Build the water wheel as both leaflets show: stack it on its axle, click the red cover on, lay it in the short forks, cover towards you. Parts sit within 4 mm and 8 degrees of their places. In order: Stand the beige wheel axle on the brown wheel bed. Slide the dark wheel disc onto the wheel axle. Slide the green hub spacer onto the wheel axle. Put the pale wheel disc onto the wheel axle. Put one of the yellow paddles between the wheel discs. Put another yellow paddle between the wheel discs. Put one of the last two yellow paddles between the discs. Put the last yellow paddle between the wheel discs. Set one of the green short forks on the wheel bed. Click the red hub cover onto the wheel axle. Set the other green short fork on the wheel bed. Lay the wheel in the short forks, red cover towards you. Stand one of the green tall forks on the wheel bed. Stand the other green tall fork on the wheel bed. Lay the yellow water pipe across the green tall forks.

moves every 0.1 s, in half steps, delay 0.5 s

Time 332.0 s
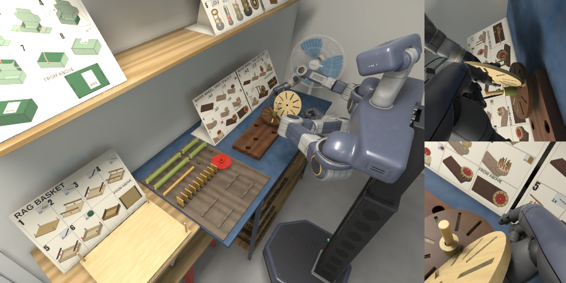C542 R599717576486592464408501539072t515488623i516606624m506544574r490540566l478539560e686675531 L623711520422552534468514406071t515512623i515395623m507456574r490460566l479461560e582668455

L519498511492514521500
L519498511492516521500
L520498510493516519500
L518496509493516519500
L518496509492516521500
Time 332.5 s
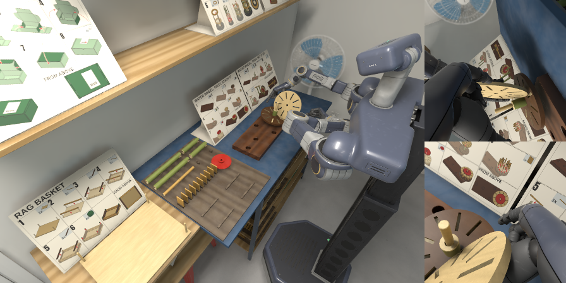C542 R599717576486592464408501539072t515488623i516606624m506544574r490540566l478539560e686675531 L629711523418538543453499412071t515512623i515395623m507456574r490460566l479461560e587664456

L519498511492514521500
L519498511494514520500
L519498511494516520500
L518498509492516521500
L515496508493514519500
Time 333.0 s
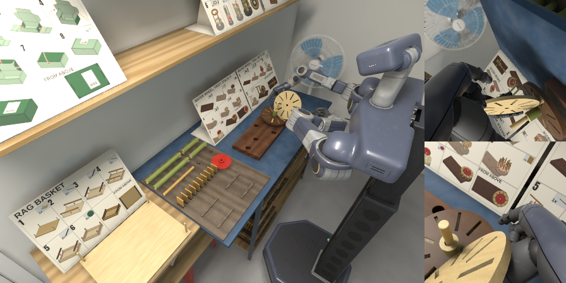C542 R599717576486592464408501539072t515488623i516606624m506544574r490540566l478539560e686675531 L634710527419525553442482420071t515512623i515395623m507456574r490460566l479461560e591662457

L512496507495510513500e509488500
L508498503497508508500
L504500500498504505500
L501498497
hold
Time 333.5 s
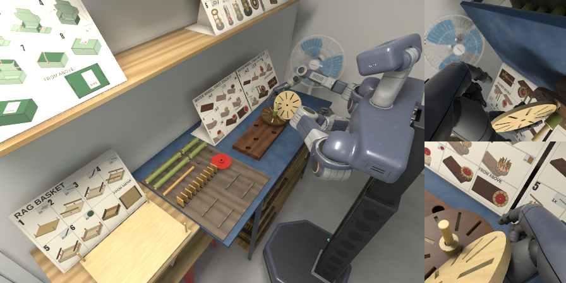C542 R599717576486592464408501539072t515488623i516606624m506544574r490540566l478539560e686675531 L639709531423513563437464431071t515512623i515395623m507456574r490460566l479461560e596660457

hold
hold
hold
hold
hold
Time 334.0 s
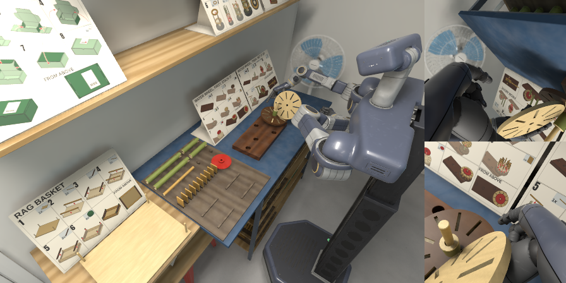C542 R599717576486592464408501539072t515488623i516606624m506544574r490540566l478539560e686675531 L641709533426509566437459435071t515512623i515395623m507456574r490460566l479461560e597659457

hold
Li501499500m499500506r500500502
Li503499500m498493525r500503515l501503508
Li505500501m498468545r497485543l500497530
Li505500501m497445542r496453553l496470546
Lm498451523r496439537l490442535
Lm501468504r500453512l493445512
Lm501486499r501478499l498465494
Lr501488498l501485494
Ll501493497
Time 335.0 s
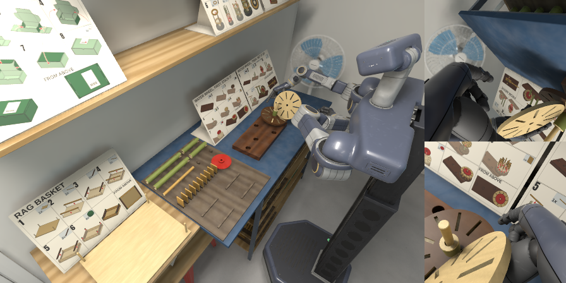C542 R599717576486592464408501539072t515488623i516606624m506544574r490540566l478539560e686675531 L641709533426509566437459435081t515512623i519394624m503439613r489456599l481462582e597659457

Lr500496499l501497499
hold
hold
hold
hold
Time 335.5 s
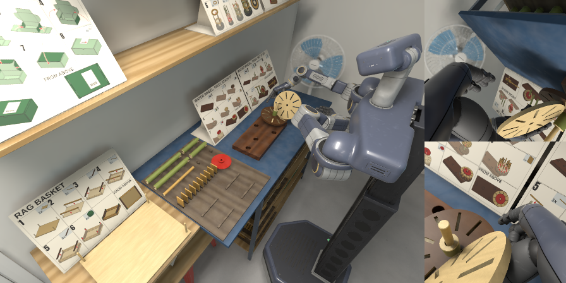C542 R599717576486592464408501539072t515488623i516606624m506544574r490540566l478539560e686675531 L641709533426509566437459435096t515512623i521396625m504394625r487395622l472397603e597659457

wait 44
L496500500t500487502i500508501m500508501r500507500l500506503
L491502504503502501500t500483502i500512501m500513501r500512500l500510505
L486504509t500485501m500512500r500512500l500510505
L485504510501502502500t500489499i500505498m500511499r500512500l500511503
L483504510504502503500t500489500i500507499m500511500r500512500l500511501
L481506511t500486500i500510500m500512500r500512500l500513500
L481506511503500501500t500487500i500512500m500512500r500512500l500511500
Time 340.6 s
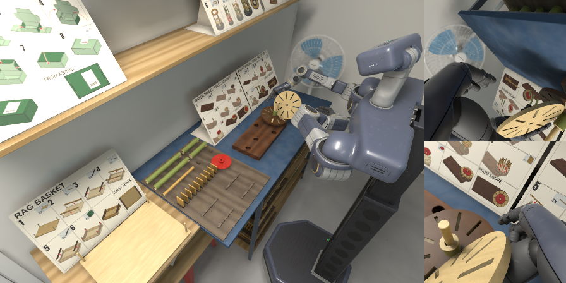C542 R599717576486592464408501539072t515488623i516606624m506544574r490540566l478539560e686675531 L640709533426509566437459434090t515505624i521402626m504398626r487398622l473402605e597659457

L481504511504502503500t500490500i500511500m500512500r500512500l500505500
L481504511t500498500i500512500m500511500r500511500l500505500
L481504511501502502500t500498500i500505500m500505500r500505500e494498501
L483504510504502503500t500498500i500505500m500503500r500503500e498498501
L484504512t501488498i500506499m500503499l500501500
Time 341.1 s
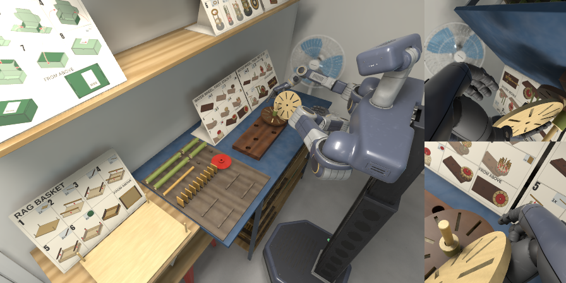C542 R599717576486592464408501539072t515488623i516606624m506544574r490540566l478539560e686675531 L635711537426506567436459434052t515484625i521416626m504418626r487418622l473421609e594660457

L484504512503500501500t500498500i500503500m500501500
L485502510
L486500507
L486500509
L488500508
